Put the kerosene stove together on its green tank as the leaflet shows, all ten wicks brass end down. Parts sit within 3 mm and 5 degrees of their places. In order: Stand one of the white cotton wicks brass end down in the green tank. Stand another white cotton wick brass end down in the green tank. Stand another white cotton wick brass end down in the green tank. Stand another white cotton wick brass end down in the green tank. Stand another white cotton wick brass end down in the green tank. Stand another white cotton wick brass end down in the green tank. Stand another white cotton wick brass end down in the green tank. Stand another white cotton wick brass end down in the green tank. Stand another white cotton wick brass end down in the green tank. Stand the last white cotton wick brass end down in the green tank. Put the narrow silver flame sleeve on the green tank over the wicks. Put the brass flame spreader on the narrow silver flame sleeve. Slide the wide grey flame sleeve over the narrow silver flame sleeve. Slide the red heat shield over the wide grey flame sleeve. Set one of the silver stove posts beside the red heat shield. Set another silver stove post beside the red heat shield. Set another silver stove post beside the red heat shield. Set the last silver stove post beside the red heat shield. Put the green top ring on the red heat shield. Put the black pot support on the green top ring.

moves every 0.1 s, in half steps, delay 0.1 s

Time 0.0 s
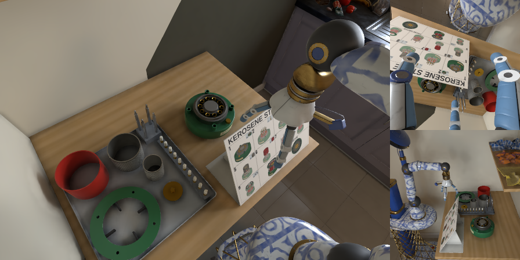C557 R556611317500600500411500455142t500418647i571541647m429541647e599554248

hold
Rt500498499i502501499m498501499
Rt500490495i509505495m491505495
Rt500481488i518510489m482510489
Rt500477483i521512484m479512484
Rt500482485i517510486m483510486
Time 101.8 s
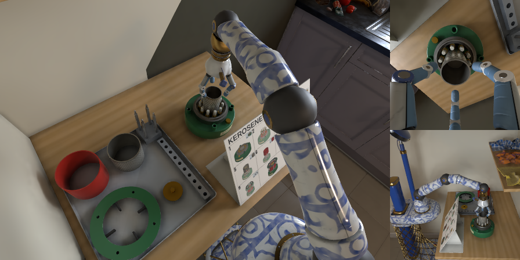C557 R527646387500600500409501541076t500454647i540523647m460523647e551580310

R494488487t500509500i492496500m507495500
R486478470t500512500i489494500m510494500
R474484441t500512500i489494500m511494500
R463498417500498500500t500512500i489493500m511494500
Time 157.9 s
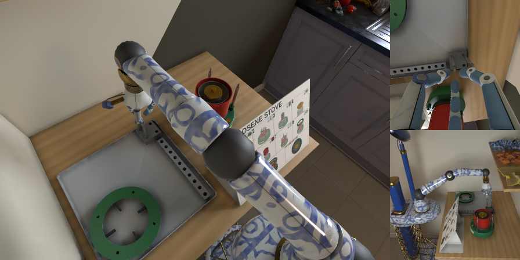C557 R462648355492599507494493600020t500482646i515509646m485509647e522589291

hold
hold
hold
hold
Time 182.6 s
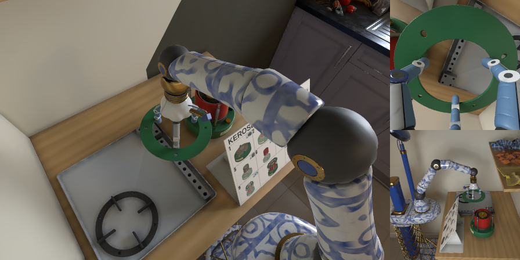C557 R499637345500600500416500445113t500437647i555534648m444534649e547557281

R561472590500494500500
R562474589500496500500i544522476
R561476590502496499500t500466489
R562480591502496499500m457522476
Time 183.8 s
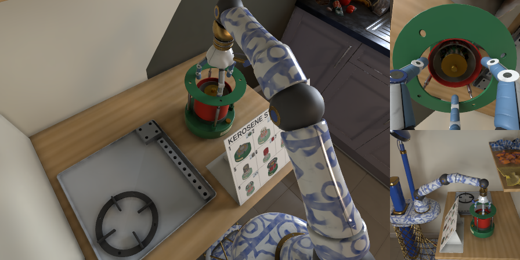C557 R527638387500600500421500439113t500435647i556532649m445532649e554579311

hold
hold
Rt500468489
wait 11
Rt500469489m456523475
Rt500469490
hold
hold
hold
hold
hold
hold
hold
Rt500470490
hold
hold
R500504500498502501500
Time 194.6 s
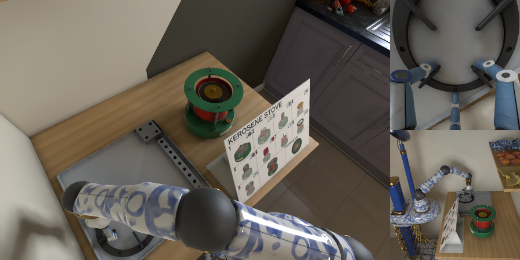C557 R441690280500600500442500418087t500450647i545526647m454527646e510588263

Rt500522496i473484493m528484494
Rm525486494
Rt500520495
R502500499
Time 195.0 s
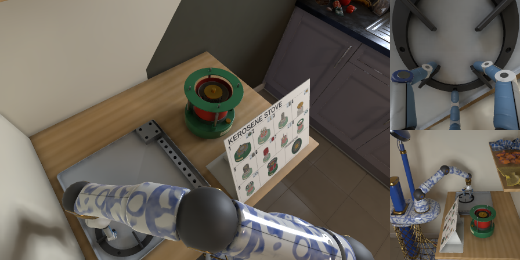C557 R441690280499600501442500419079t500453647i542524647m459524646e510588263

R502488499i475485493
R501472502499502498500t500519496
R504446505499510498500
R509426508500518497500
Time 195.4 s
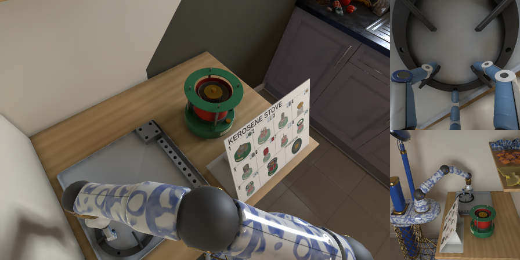C557 R441687280499600500441499419079t500454646i542524647m459524646e512584263

R516414518500526497500
R525410526500532497500
R534416534499534498500e529456495
R538428539499536498500i475484493e529462498
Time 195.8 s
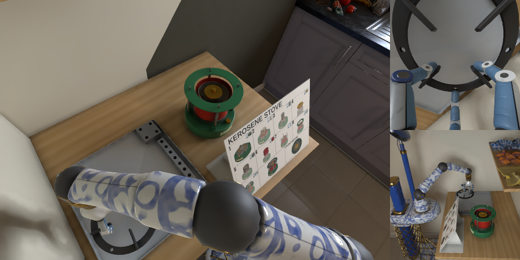C557 R445669284499600501425500433079t500454646i542524647m459524646e519574262

R539440540500536497500
R540448545499536496500
R542454546498536497500
R543462545499536498500
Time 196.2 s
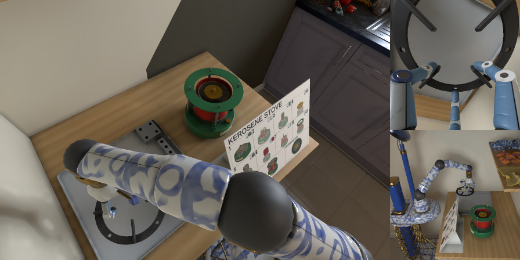C557 R454657294499600500410499456079t500454646i542524647m459524646e525567263

R542466543500536497500
R542468543500536497500i476483493
R542470543499536498500
R542472541499536498500
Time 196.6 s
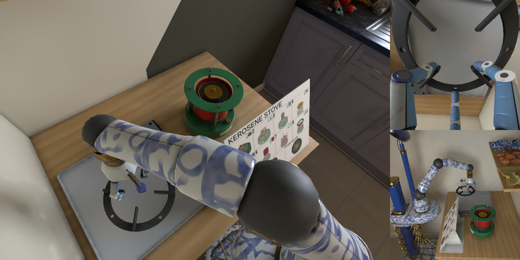C557 R464650305499600501401499486079t500454646i542524647m459524646e531563264

R541474542499536498500
R541478542498534497500
R540478545498534497500
R539480543499536498500
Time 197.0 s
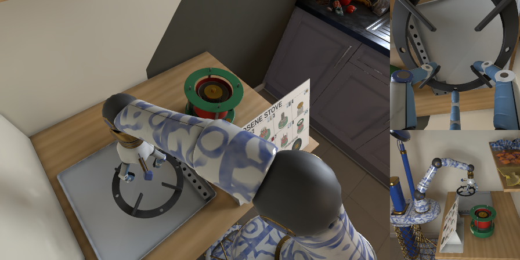C557 R471646313499600501400499509079t500454646i542524647m459525646e534560266

R541482542499536498500
R539482540499536498500
R541482542497536500500
R541482542497536500500m522485495
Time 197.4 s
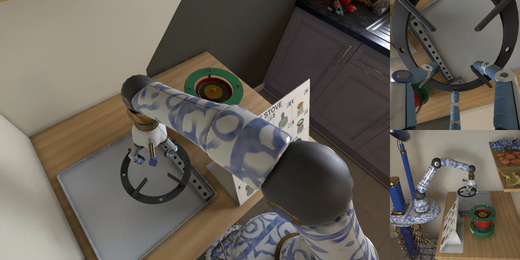C557 R480643322500600501407499536079t500454646i542524647m459525646e537559269

R541484542499536498500
R539484540499536498500e502500509
R539486540497534500500
R541486542497534500500
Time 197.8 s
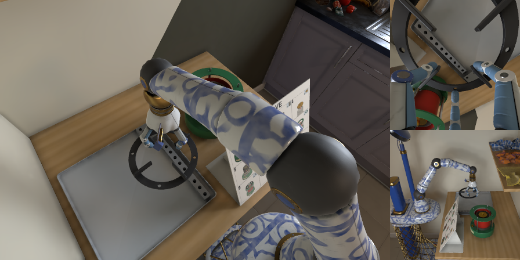C557 R488640331500600501420500560079t500453646i542524647m459524646e538558271

R541484542497536500500
R542484543500536500500
R542486543500536500500
R542486543498536501500
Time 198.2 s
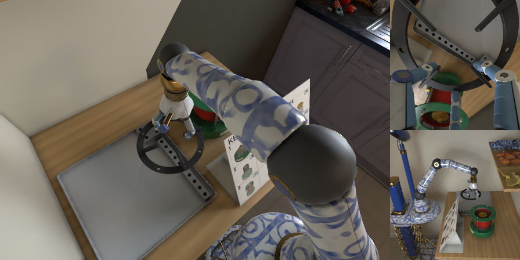C557 R497638341500600501439500579079t500453646i542524647m459524647e540559275

R540484545498536501500
R543484545498536501500
R545486544497536500500
R541486542498532501500
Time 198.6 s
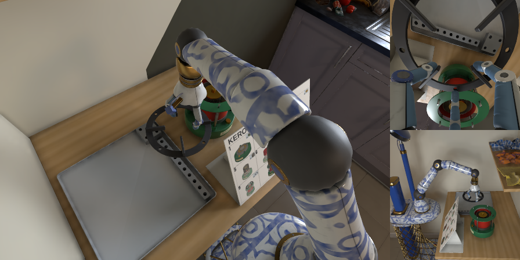C557 R506636351500600500462500593079t500453646i542524647m459524647e541560280

R525490526500520500500
R509494508
hold
Ri477482493
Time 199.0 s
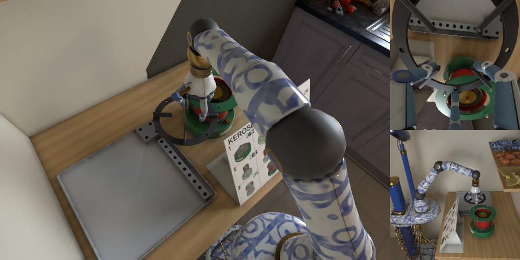C557 R510635356501600500474500597079t500453646i542524647m459524647e541561282

R504494502498502504500
R520490520498514504500
R539486540498528501500
R549486553498536501500
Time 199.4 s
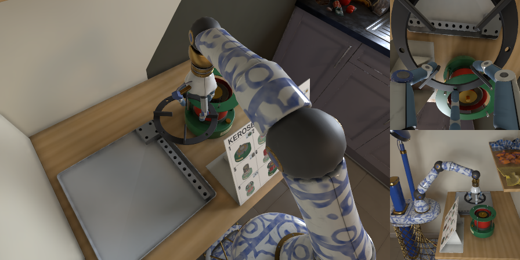C557 R513634359500600500481500598079t500453646i542522647m459524647e542562285

R551486554498538501500
R553484555500536503500e505524539
R557486559500536503500i475485493m521485494e509528544
R561486564498536501500e521534552
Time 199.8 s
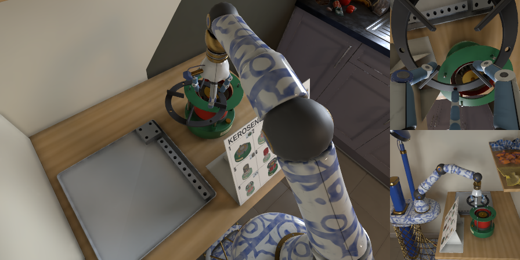C557 R524631371500600500509500600079t500453646i542522647m459524647e543568294

R564488569500534500500e530538561
R561494564501530502500
R553500555500526503500
R537510537500516503500
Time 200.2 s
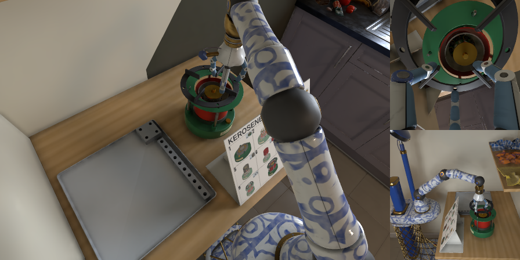C557 R536630385500600500533500594079t500453646i542523647m459524647e550577307

R520518520501508502500
R507512505
hold
hold
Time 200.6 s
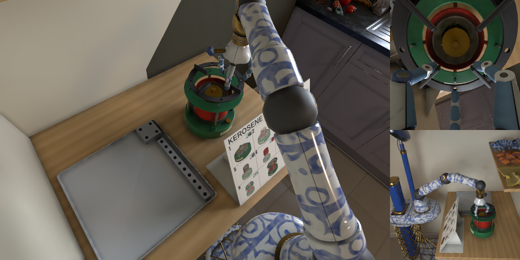C557 R540634389500600500539500592079t500453646i542523647m459524647e551579309

R499494498
hold
hold
hold
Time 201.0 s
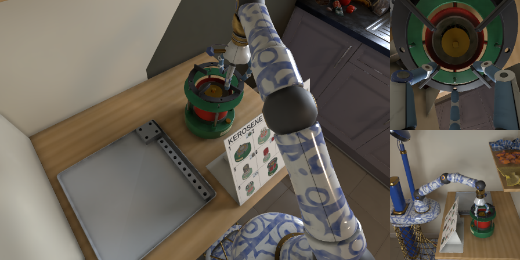C557 R540633389501600500538500592079t500453646i542523647m459524647e551579309

R500498497501500504500
R499502498502500503500
R498506497
R498506497502500503500
R499506496502500503500
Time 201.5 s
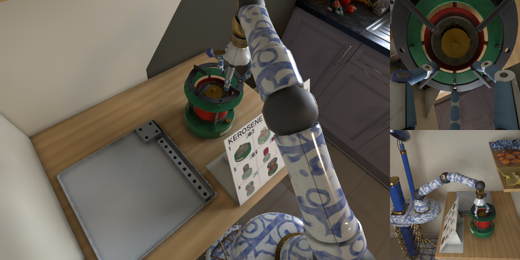C557 R540635389500600502538499592079t500453646i542523647m459524647e550577308

R500506497
R499506498
R500506500
R502506499
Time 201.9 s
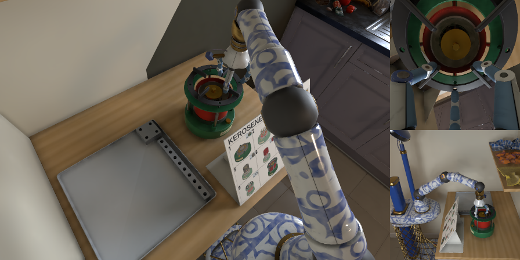C557 R539637389500600502538498592079t500453646i542523647m459524647e549577307

R500504497
R499504498
R500504500
R500506500
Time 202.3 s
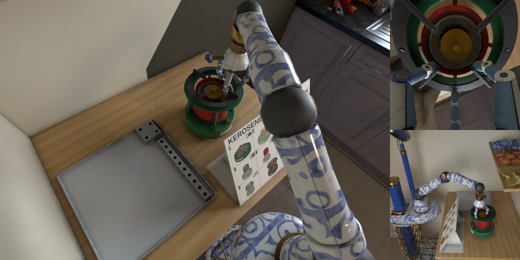C557 R539640389500600502538498592079t500453646i542523647m459524647e548577307

R502506499
R500504497
hold
R500500500
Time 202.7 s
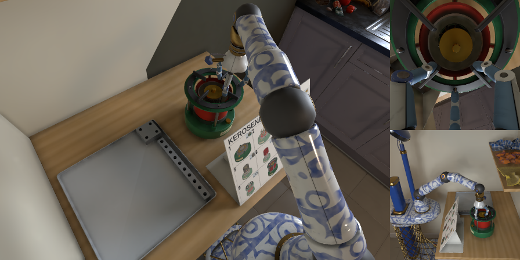C557 R539641388500600502538498592079t500453646i542523647m459524647e548577307

hold
hold
R500502500501500502500t501514498i483488496m515490497
Rt500504500i495496500m504497500
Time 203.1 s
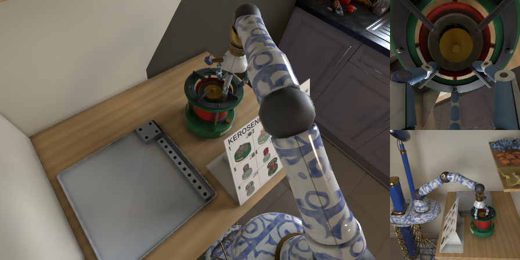C557 R540641389501600503538497592079t500453646i542523647m459524646e548577307

R500500500500500503500t500499500i501500500m499500500
R500496500t500499500i501501500m499501500
R500482500t500498500i502501500m498501500
R502466499t500498500i502501500m498501500
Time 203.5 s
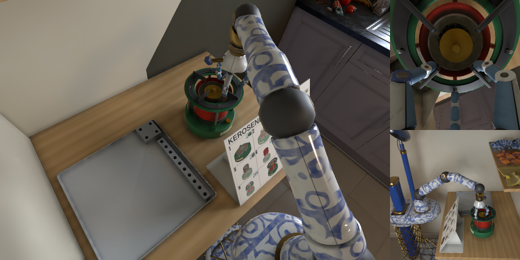C557 R539640389500600503538498592083t500451647i543524647m457525646e548577307

R503454500t500494500i505503500m495503500
R505452496t500492500i506504500m494504500
R518462484t500494500
R535474467i502502499
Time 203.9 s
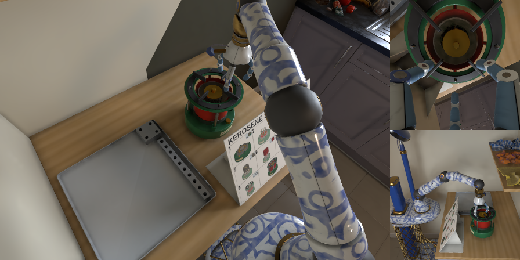C557 R541631387500600503538498592096t500444647i549527647m452528647e550574305

R553480451
R561482439
R560474440e514446443
R554464449
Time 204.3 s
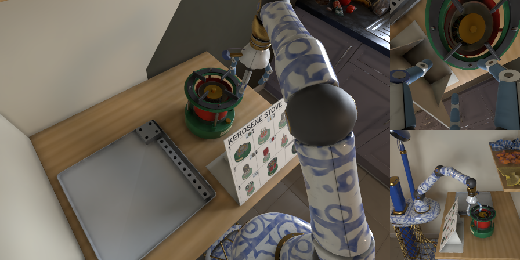C557 R554626376499600503538497592097t500443647i549528646m451528647e553561293

R540466463
R527474476
R511486489
hold
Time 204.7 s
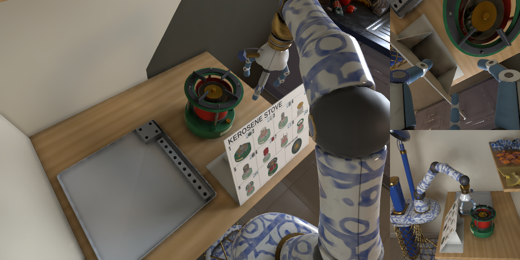C557 R560621370499600503538498592097t500443647i549528646m451528647e557556288

R500498500
hold
hold
hold
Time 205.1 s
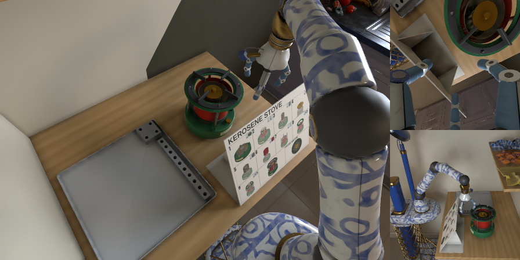C557 R560620370499600503538498592097t500443647i549528646m451528647e557556288

hold
hold
hold
hold
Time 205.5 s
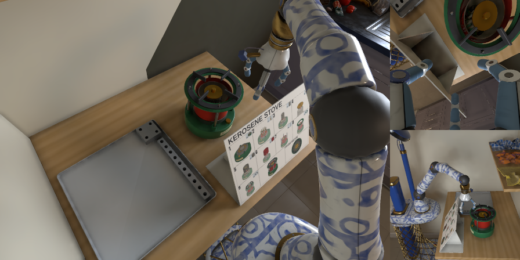C557 R560620370500600502538498592097t500443647i549528646m451528647e557556288

hold
hold
hold
hold
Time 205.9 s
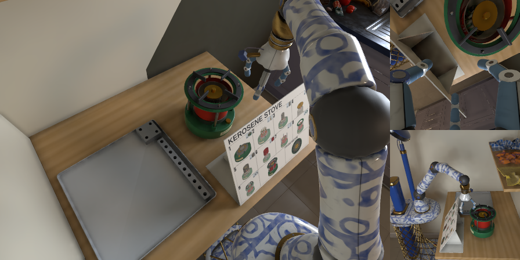C557 R560620370500600502538498592097t500443647i549528646m451528647e557556288

done
